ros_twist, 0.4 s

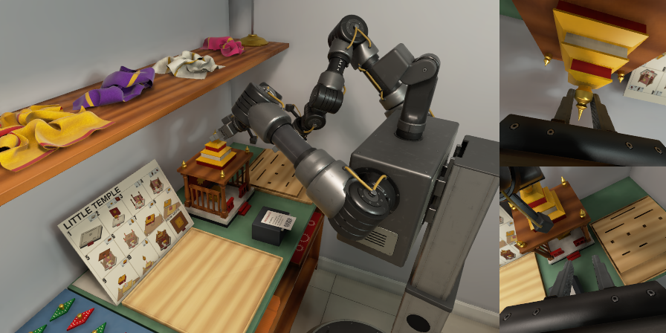R 487 -95 309, 64 -4 -77, -6 -100 0, 34. L 720 -2 322, 81 14 -57, -18 98 -1, 29. Base. Camera -89 866 884, 51 -69 -51, -80 -60 0

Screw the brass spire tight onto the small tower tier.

right_twist: {linear: {x: 0.000, y: 0.000, z: 0.000}, angular: {x: 0.00, y: 0.00, z: 0.00}}
right_gripper: {position: 0.034}
left_twist: {linear: {x: 0.000, y: 0.001, z: -0.004}, angular: {x: 0.00, y: 0.00, z: -0.64}}
left_gripper: {position: 0.024}
cmd_vel: {linear: {x: 0.000, y: 0.000}, angular: {z: 0.000}}
